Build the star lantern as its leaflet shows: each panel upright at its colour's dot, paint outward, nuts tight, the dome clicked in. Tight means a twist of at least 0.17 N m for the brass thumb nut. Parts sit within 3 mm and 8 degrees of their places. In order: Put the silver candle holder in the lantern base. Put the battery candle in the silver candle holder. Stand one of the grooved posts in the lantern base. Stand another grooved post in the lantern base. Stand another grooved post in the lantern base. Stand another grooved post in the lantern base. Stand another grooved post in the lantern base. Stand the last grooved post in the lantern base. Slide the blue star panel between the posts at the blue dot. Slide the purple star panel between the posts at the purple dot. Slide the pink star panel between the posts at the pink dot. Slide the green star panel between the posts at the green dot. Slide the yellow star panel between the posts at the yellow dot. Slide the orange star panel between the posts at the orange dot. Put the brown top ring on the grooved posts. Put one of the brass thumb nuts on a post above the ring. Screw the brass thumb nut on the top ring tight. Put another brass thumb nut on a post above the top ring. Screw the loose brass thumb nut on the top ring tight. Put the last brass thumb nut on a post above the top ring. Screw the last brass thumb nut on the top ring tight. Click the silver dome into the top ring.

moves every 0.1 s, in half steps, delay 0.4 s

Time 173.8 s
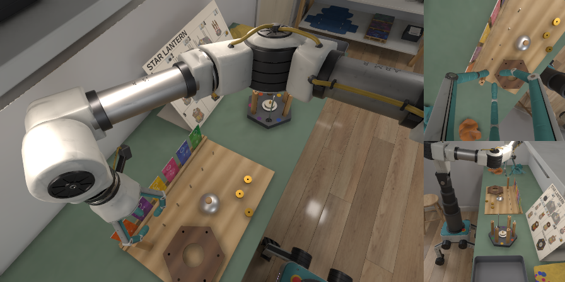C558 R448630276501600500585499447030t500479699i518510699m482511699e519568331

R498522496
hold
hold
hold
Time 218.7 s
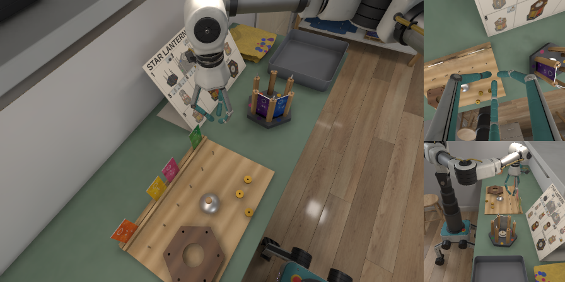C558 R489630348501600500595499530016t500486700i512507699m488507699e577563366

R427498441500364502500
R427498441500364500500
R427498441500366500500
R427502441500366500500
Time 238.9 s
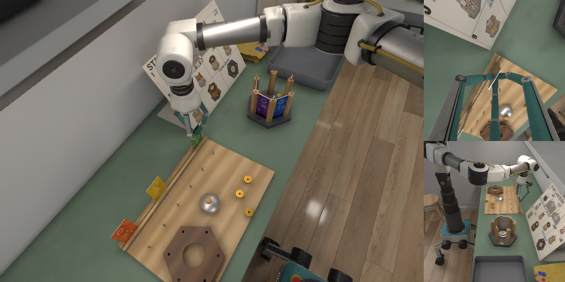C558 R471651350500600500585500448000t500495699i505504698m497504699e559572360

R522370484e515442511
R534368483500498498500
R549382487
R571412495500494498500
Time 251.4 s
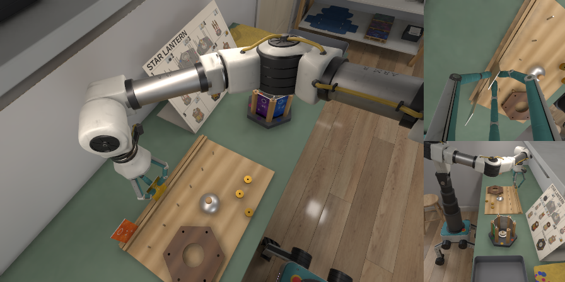C558 R444651305500600500585500448016t500485699i512507700m488507699e527577338

hold
Rt500502500i498498500m502499500
Rt500504500i496497500m504498500
Ri496497500m504498500
Rt500504500i495498500m504498500
Rt500504500i495498500m504498500
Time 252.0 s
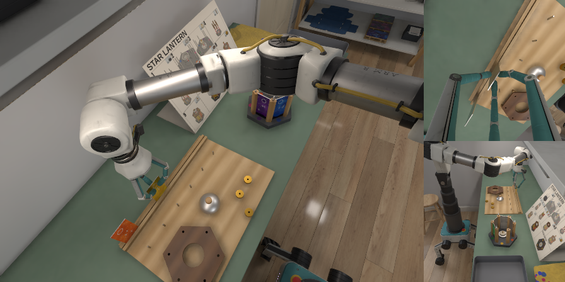C558 R444651305500600500585500448016t500485699i512507700m488507699e527577338

Rt500504500i495497500m504497500
Rt500499500i500499500m504497500
Rt500504498i494496497m505496497
Rt500515494i481489490m517490491
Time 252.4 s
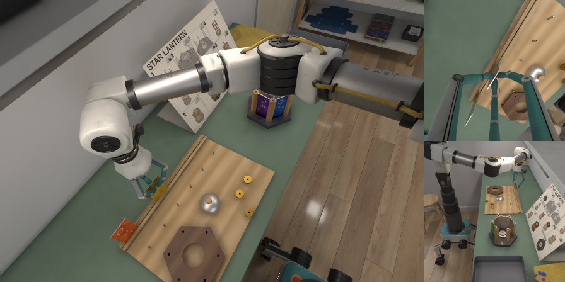C558 R444651305500600500585500448005t500490699i507504700m493505699e527577338

Rt500525489i470483483m528484484
R500494496t500526488i467481480m532481481
R500482496i468481481
R500466496
R505432494m531481482
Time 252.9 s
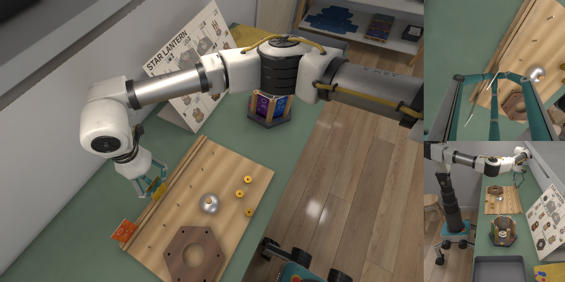C558 R444651305500600500585500448000t500492699i504503699m496503699e527577338

R511402493
R519372488
R530362485
R538376498500496500500
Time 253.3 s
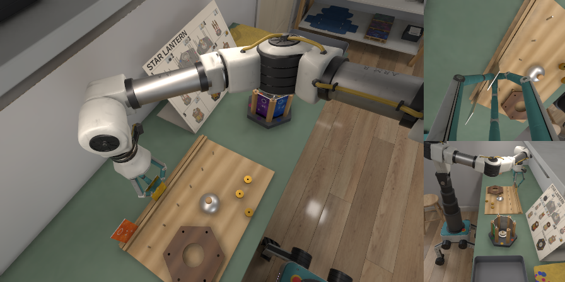C558 R444649305500600500585500448000t500494698i504503699m496503698e527576338

R546402520500490498500
R559438558500480498500
R570466591500472498500
R581484618500464500500
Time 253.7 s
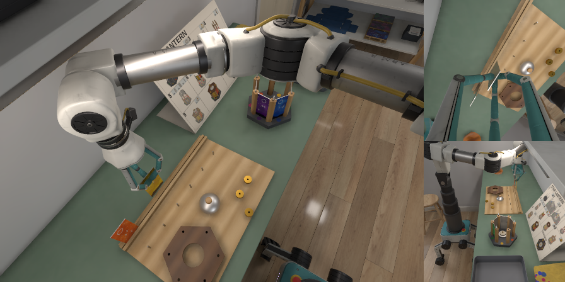C558 R446631304499600500585501448000t500494698i504503699m496503698e527568340

R590494633500460500500
R593498639500458498500
R593498639500458498500
R593498639500458498500
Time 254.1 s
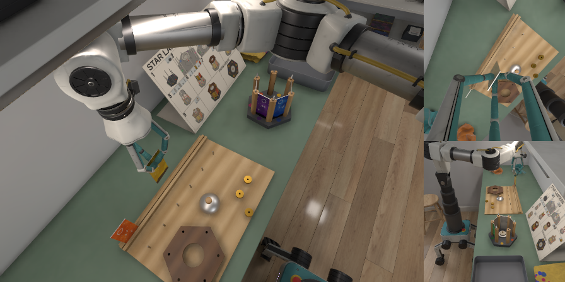C558 R454619311500600500590501456000t500494698i504503699m496503698e535563347

R593498639500458500500
R593496639500458500500
R593496641500458500500
R593496641500458498500
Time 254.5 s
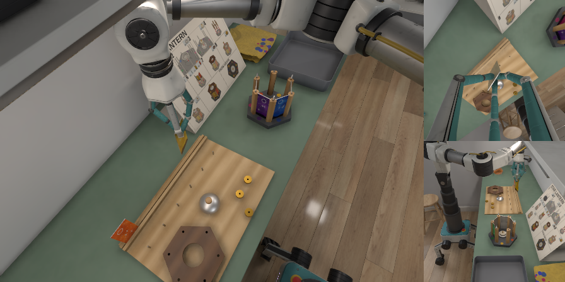C558 R469618334500600500597500477000t500494698i504503699m496503698e553562358

R593498641502458498500
R593498639502458498500
R593498639502458500500
R595498640500458500500
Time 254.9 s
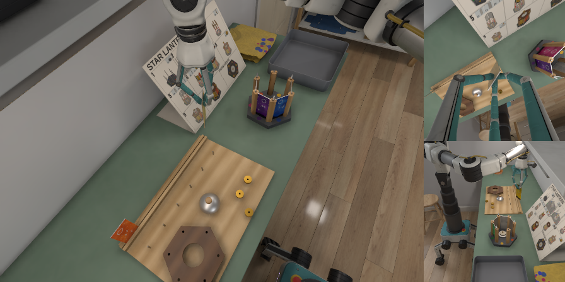C558 R484618358499600500600501501000t500494698i504503699m496503698e571562365

R595498642500458500500
R595496640502458500500
R600496636502456500500
R613496621502456500500
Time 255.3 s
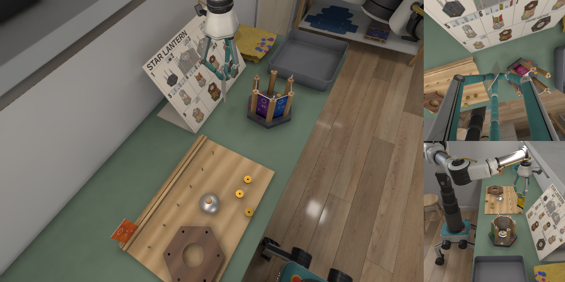C558 R498618381500600500597500524000t500494698i504503699m496503698e585561367

R629496601502456500500
R642496570502456500500
R645496536500458498500
R629496492496462496500
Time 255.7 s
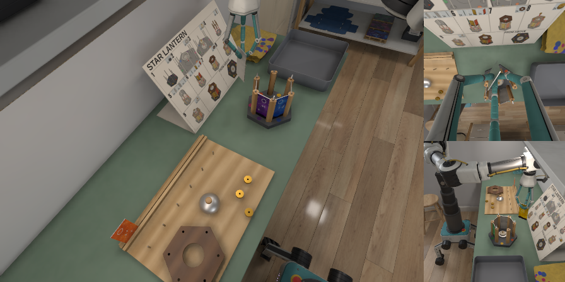C558 R514619405500600499589500547000t500494698i504503699m496503698e594559368

R603496458495468493500
R563496426495478493500
R530496413496486496500
R504496418
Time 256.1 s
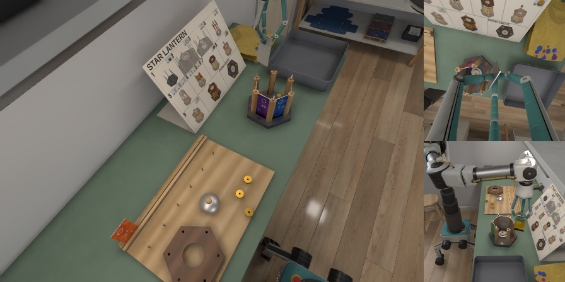C558 R535619419500600500574500567000t500494698i504503699m496503698e607558367

R490496439
R487498463
R492498481
R497498492498500500500
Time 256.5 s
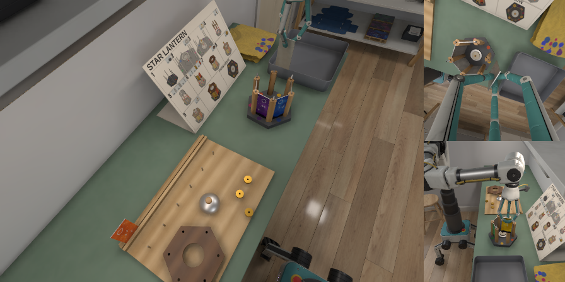C558 R549619411503600498564500577000t500494698i504503699m496503698e621558364

hold
hold
hold
hold
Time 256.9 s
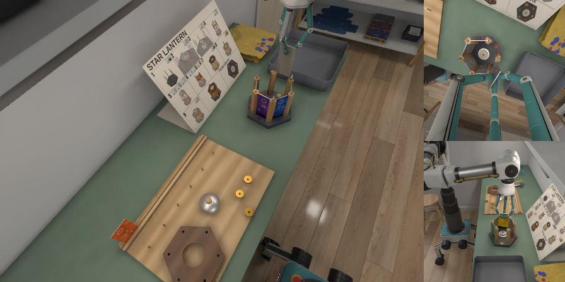C558 R547618403504600497563500578000t500494698i504503699m496503698e623558363

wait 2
R504500500
R506504503500502500500
R506504503
R504504500
R502502498
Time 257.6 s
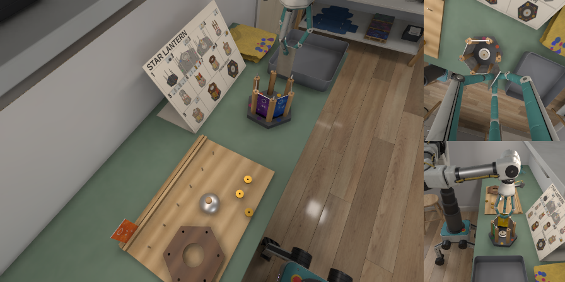C558 R547619403504600497563500578000t500494698i504503699m496503698e623558363

hold
R500500498
R498500500
hold
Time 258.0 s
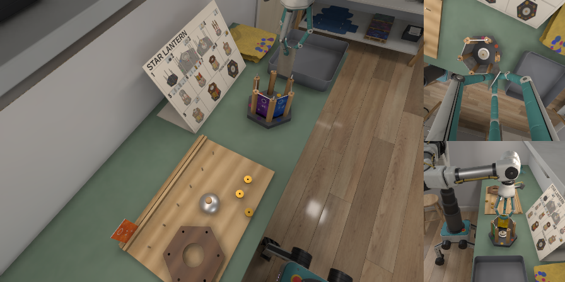C558 R548620404504600496563500577000t500494698i504503699m496503698e623558363

R498500498
R498500496
R500502496
R500502496
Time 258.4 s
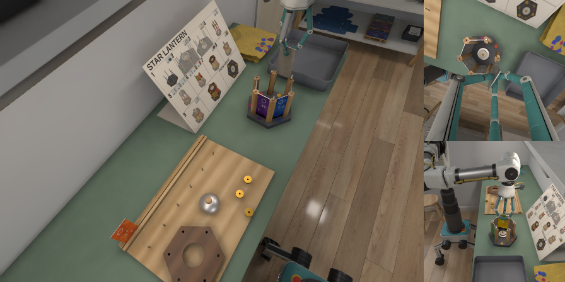C558 R548620404504600496563500577000t500494698i504503699m496503698e623558363

hold
hold
hold
R501506494504500500500
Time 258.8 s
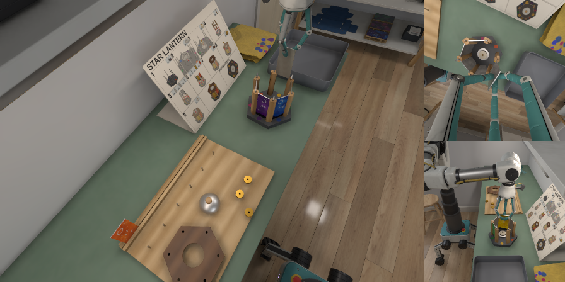C558 R548621404504600496563500577000t500494698i504503699m496503698e623558363

R503518490508500501500
R506538484510500503500
R506554484512500503500
R503576488
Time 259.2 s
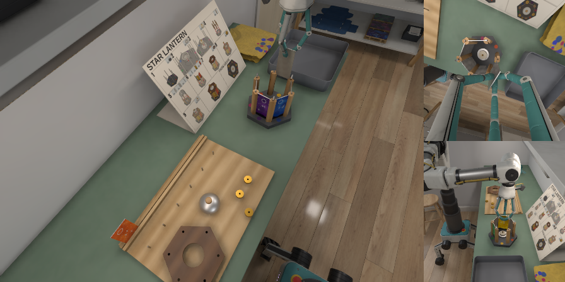C558 R548621404504600496563500577000t500494698i504503699m496503698e623558363

R501592492
R500596496502498500500
R500588496
R500566496
